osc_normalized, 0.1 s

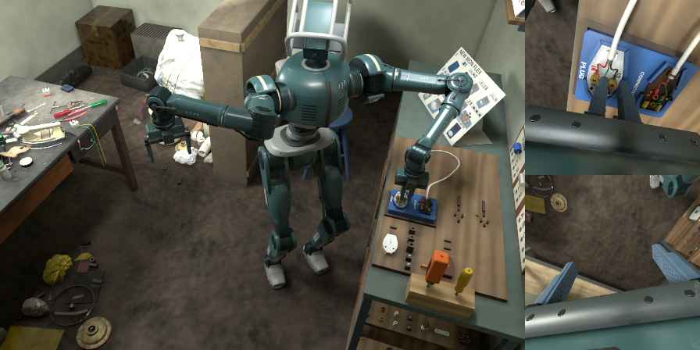R 164 -571 345, 0 0 -100, 0 100 0, 110. L 403 228 78, 1 0 -100, 59 81 1, 15. Base. Camera 1252 -659 1253, -68 25 -69, 35 94 0

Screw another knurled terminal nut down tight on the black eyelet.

[0.000, 0.000, 0.000, 0.000, 0.000, 0.000, -1.00, 0.000, -0.001, 0.008, 0.000, 0.000, 0.166, 0.53, 0.000, 0.000, 0.000]
